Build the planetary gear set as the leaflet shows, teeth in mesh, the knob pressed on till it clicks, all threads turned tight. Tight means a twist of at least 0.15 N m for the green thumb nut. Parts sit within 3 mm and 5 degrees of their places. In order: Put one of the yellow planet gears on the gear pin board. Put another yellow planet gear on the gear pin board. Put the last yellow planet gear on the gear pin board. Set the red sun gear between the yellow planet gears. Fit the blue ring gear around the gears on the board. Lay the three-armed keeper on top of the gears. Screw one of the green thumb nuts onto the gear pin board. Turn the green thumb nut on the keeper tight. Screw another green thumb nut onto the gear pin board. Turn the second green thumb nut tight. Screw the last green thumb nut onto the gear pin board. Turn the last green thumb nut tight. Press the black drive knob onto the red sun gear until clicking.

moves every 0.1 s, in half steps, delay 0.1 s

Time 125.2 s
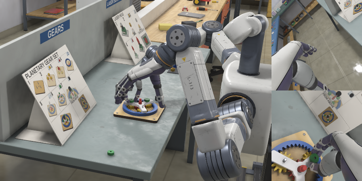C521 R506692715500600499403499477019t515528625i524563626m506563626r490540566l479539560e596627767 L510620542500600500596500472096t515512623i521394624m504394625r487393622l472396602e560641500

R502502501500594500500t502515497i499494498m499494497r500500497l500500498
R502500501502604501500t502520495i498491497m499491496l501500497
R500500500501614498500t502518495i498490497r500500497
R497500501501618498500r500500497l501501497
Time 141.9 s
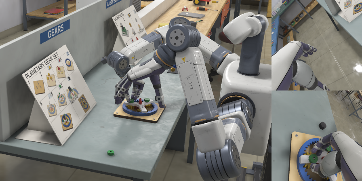C521 R505690714500600500563500578024t511527624i525566625m507566625r490543556l478542551e555616735 L510620541500600500596500472096t515512623i521394624m504394625r487393622l472396602e560641500

R500504500500396500500t503499500r500499504l501498505
R502510501500394500500t503500500i499500500m499500500r500498507l500499504
R502510501500402500500t502500500r500499504l500499503
R502506501500436500500r500500503l500500502
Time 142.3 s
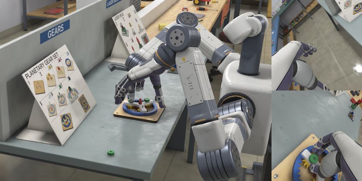C521 R505691714500600500492500600026t513526624i524567625m507567625r490542560l478540555e563613742 L510620542500600500596500472096t515512623i521394624m504394625r487393622l472396602e560641500

Rt501500500r500500502
R499502497r500500502l501500502
hold
Rr500499501l500500502
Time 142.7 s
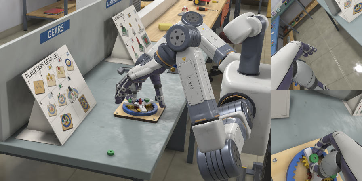C521 R506692714500600500464500593026t515526624i524567625m506567625r490541564l478540557e568613747 L510620542500600500596500472096t515512623i521394624m504394625r487393622l472396602e560641500

Rr500499501l500500502
hold
R501502503r500500501
Rr500500501
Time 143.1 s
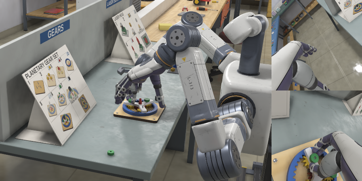C521 R506692714500600500464500593026t515526624i524567625m506567625r490541565l478540559e568613747 L510620542500600500596500472096t515512623i521394624m504394625r487393622l472396602e560641500

hold
hold
R500498500500504500500t500504500i500495500m500495500
R498498499500514500500
R498500499500544500500t500504500i500495500m500494500
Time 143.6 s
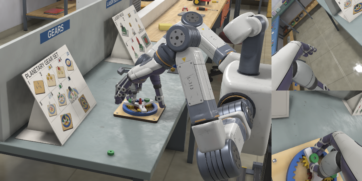C521 R506692715500600500465500594024t515527624i524566625m506566626r490540566l478540559e568613747 L510620542500600500596500472096t515512623i521394624m504394625r487393622l472396602e560641500

R500500500500576500500t501499500i500494500m500494500
R498500499500594500500t501502500i500499500m500499500
R498500499500604500500t503511497i499495498m500495497r500500499l501500499
R501500498500606500500t503521494i498492497m500491495r500500497l501500497
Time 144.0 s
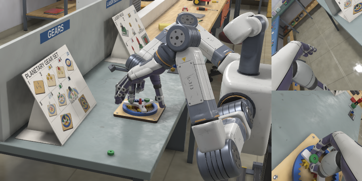C521 R505692715499600500511500599020t514527625i524561626m506562627r490540566l478540559e561615741 L510620542500600500596500472096t515512623i521394624m504394625r487393622l472396602e560641500

R501500498501604498500t503525492i498489496m499487494
R503500499501606498500t505524492m499486494r500500497e474524481
R504500497500598500500t506523492m499486493r500500497l500500498
R503500499500562500500t508522492l501500498
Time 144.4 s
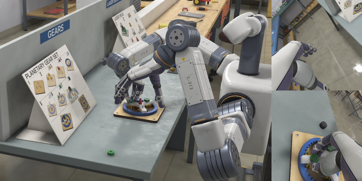C521 R505692715500600501577500564015t511531624i524560625m506563626r490540563l479540557e553620735 L510620542500600500596500472096t515512623i521394624m504394625r487393622l472396602e560641500

R501500498498526499500t510522492r500500497l501501498
Rt512522493r500500497l500501498
hold
Rt513522492r500501497l500500498
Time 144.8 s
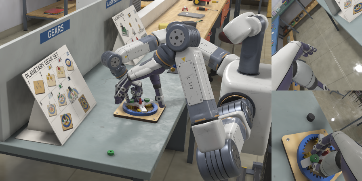C521 R505692715501600500592499540015t509531623i524559625m507563625r490540560l479540554e552623735 L510620542500600500596500472096t515512623i521394624m504394625r487393622l472396602e560641500

R501498498t507512497i499495498m499493497r500500499l500500499
Rt499500500i500499500m500500501r500500501l500500501
R501496498t500498500i500502500m500502500
Rt500496500i500504500m500504500
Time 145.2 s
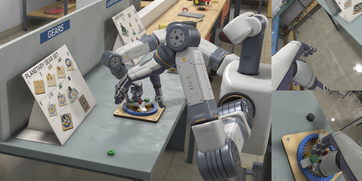C521 R505692715501600500592499540016t509530623i525560625m507563626r490541558l478541552e552623735 L510620542500600500596500472096t515512623i521394624m504394625r487393622l472396602e560641500

R501488498t503493500i500509500m500507499r500500502l501500502
R501474498t505494501i500509500m500505500r500500504l500500502
R498466490500490500500t505497501i499506500r500500504l500500503e503474488
R493468472500476500500i499502500r500500504e497462470
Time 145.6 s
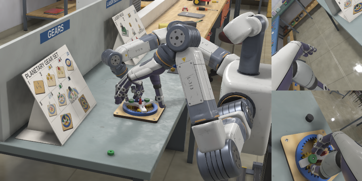C521 R506689714500600500592500540030t511524624i525568625m507570626r490540561l479540555e553621735 L510620542500600500596500472096t515512623i521394624m504394625r487393622l472396602e560641500

R490476446500458500500t502501500e490462455
R488486423500442500500i499499500r500500502l500500501e483470447
R485496411500430500500l500500501
R483500405500426500500m499499499
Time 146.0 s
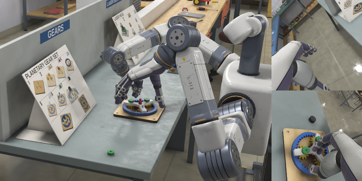C521 R504684705500600500577500564032t514524624i524570625m507570626r490540565l478541557e551614727 L510620542500600500596500472096t515512623i521394624m504394625r487393622l472396602e560641500

R483500405500424500500l501499502
R484500404499424502500t501500500
R484500404499424502500l500499501
R484500404500424500500
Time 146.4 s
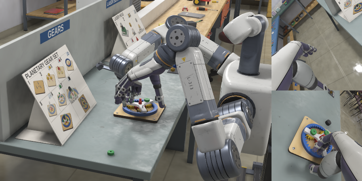C521 R500684685500600500533500594031t514524624i523569625m506569625r490540566l479540559e547612716 L510620542500600500596500472096t515512623i521394624m504394625r487393622l472396602e560641500

R483500405500424500500
R483500405500424500500e495488455
R485500406499426502500e498488459
R484500404499424502500l501500500e492506471
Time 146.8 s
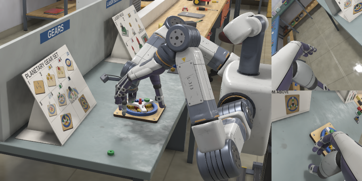C521 R497684665500600501479499598030t515524624i523569625m506569625r490540566l478539559e544610706 L510620542500600500596500472096t515512623i521394624m504394625r487393622l472396602e560641500

R483500405500424500500e478538490
R483502405498424499500e471560500
R483502407497426501500e471572501
R483500407497426501500e472578498
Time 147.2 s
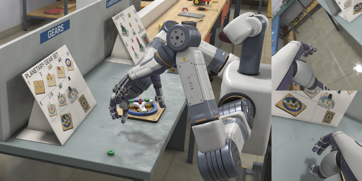C521 R494684645500600501431500572030t515524624i523569625m506569625r490540566l479539559e541616701 L510620542500600500596500472096t515512623i521394624m504394625r487393622l472396602e560641500

R483500405497426501500e478566491
R483500405497424501500e485542484
R484506413499430502500
R487514425499440502500
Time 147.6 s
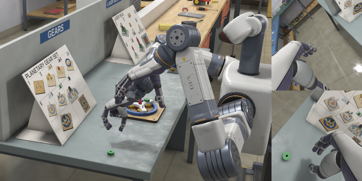C521 R490684625500600500404500526030t515524624i523569625m506569625r490540566l479539559e536628699 L510620542500600500596500472096t515512623i521394624m504394625r487393622l472396602e560641500

R489524448498458499500e492534489
R492532474498476499500e491548500
R497530492e493546505
R499516497
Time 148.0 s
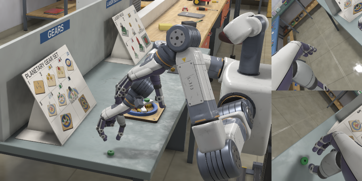C521 R488688614500600501400500494030t515524624i523569625m506569625r490540566l479539559e535635696 L510620541500600500596500472096t515512623i521394624m504394625r487393622l472396602e560641500

R500504500
hold
hold
R499520502
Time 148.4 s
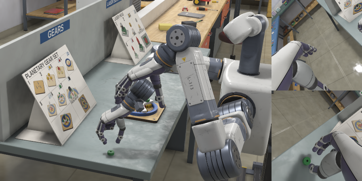C521 R488690613500600500400500493030t515524624i523569625m506569625r490540566l479539559e534638696 L510620541500600500596500472096t515512623i521394624m504394625r487393622l472396602e560641500

R499538502
R502546501e496542503
R503542499e497550505
R503534499e499540506
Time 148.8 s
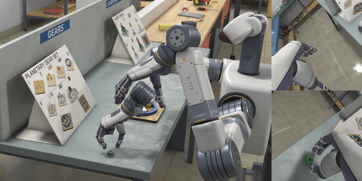C521 R488695614500600500400500493030t515524624i523569625m506569625r490540566l479539559e534642696 L510620542500600500596500472096t515512623i521394624m504394625r487393622l472396602e560641500

R500524500
hold
R500504500
hold
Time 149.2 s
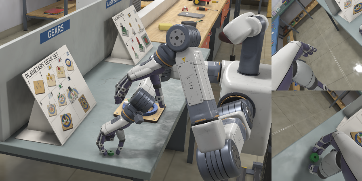C521 R488701613500600500400500493031t515524624i523569625m506569625r490540566l479539559e533648697 L510620542500600500596500472096t515512623i521394624m504394625r487393622l472396602e560641500

hold
Rt500505500i500496500m500496500
R498500499
R496500498t500505500i500496500m500496500
R496500498t500504500i500496500m500496500
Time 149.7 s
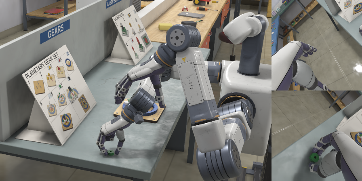C521 R488701613500600500400500493023t515528624i523566625m506566625r490540566l479539559e533648696 L510620542500600500596500472096t515512623i521394624m504394625r487393622l472396602e560641500

Rt500504500i500496500m500496500
R497500501t500502500i500495500m500496500
Rt500503499i500499500m500499500
R497496501t501510497i500497498m500497498r500500499l500500499
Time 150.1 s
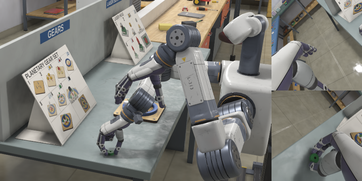C521 R488701613500600500400500493019t515528625i524563626m506563625r490540566l479539559e533648696 L510620542500600500596500472096t515512623i521394624m504394625r487393622l472396602e560641500

R501478503t501517495i499494498m500495498r500500497l500500497
R504456506500504500500t501517495i499492498m500493497
R509440522500516500500i499491498r500500497
R515436543500532500500m500492497r500500497l501501498
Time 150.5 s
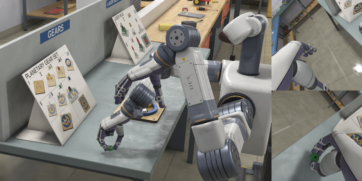C521 R488695614500600500400500496017t515531624i524563626m506563625r490540563l479539557e534645697 L510620542500600500596500472096t515512623i521394624m504394625r487393622l472396602e560641500

R521448563500546500500i498491497l501501498
R525464577500554500500t502516495r500500497l500501498
R528478585500560500500e510462529
R530488585501562498500r500501497l500500498e514446527
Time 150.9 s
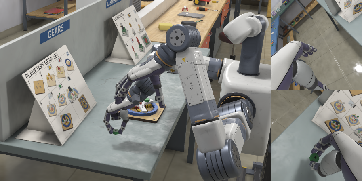C521 R493685628499600499404499529017t515531624i524563625m506563625r491540560l479540554e535638702 L510620542500600500596500472096t515512623i521394624m504394625r487393622l472396602e560641500

R530496585501564498500e518434522
R530500585501564498500l500501498e521436521
R527500586501564498500r499501498l500501498e524438520
R529500587501562498500e527436517
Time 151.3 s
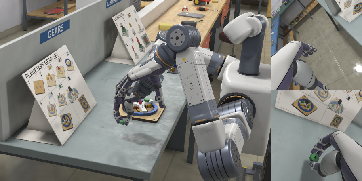C521 R499684645499600499426500568017t515531624i524563625m506563625r491541557l479541552e538626707 L510620541500600500596500472096t515512623i521394624m504394625r487393622l472396602e560641500

R530500585501562498500e528440516
R529500587501564498500r500502499e527452522
R527500586501564498500e522472528
R529502587501564498500e524472529
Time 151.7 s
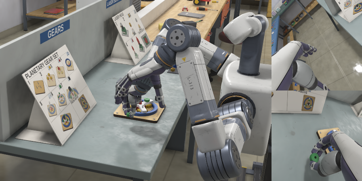C521 R505684663499600499463500593017t515531624i524563625m506563625r490543556l478541551e544615712 L510620541500600500596500472096t515512623i521394624m504394625r487393622l472396602e560641500

R529502587501564498500e526476535
R530500585501562498500
R530500585501562498500e527488542
R529500587501562498500e533478538
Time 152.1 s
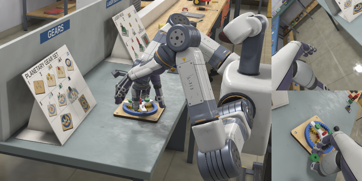C521 R511684681500600500507500600017t515531624i524563625m506563625r490543555l478541551e549610720 L510620541500600500596500472096t515512623i521394624m504394625r487393622l472396602e560641500

R526500584501560498500e532486540
R526502579501558498500e528500547
R521508561500546500500
R515514543502532501500
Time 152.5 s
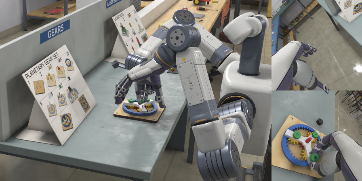C521 R517685698500600500548500588017t515531624i524563625m506563625r490543555l478541551e556608729 L510620541500600500596500472096t515512623i521394624m504394625r487393622l472396602e560641500

R506512520
R502504505501504498500t503516495m499492497
hold
hold
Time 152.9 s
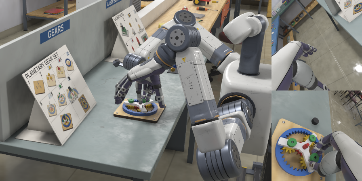C521 R518686702500600500556500583017t515531624i524563625m506563625r490543555l478541551e557609733 L510620542500600500596500472096t515512623i521394624m504394625r487393622l472396602e560641500

hold
R500510500
R500520500
R501526498
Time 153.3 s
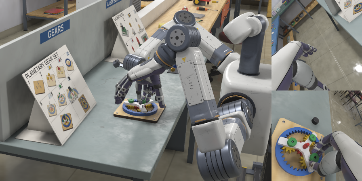C521 R518688701500600500556500583016t516531624i523563625m506562625r490543555l478541551e557610733 L510620542500600500596500472096t515512623i521394624m504394625r487393622l472396602e560641500

R498522499
R498514499499500502500
hold
R500502500
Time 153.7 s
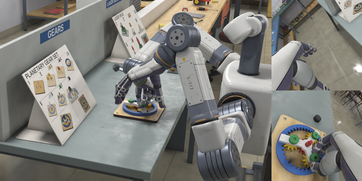C521 R518691701500600500556500583016t516531624i523563625m505562625r490543555l478541551e556612733 L510620542500600500596500472096t515512623i521394624m504394625r487393622l472396602e560641500

hold
hold
R499500502500548500500t501516495
R499500502500596500500e493516501
R499500502498620499500
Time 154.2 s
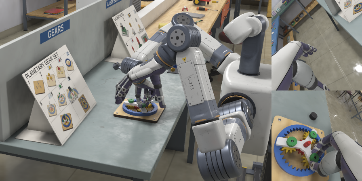C521 R518691701499600500572500569016t516531624i523563625m505562625r490543555l478541551e556613733 L511620541500600500596500472096t515512623i521394624m504394625r487393622l472396602e560641500

R500500500498620499500
R500500500500620500500e519512534
R500500500500618500500
R500500500500620500500e546516562
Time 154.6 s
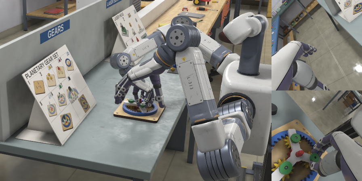C521 R518691701500600501599500490016t515531624i524563625m505562625r490543555l478541551e557616737 L510620542500600500596500472096t515512623i521394624m504394625r487393622l472396602e560641500

R500500500499620502500
R502500501499620502500e574524578
R500500500499620502500
R500500500498620499500e592522571
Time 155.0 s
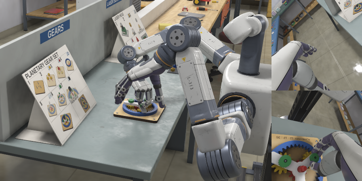C521 R518691702500600501557501418016t515531624i524562625m506562625r490543555l478541551e568619750 L510620542500600500596500472096t515512623i521394624m504394625r487393622l472396602e560641500

R500500500500620500500e596522564
R500500500499616502500
R500500500499612502500
R498500499499600502500
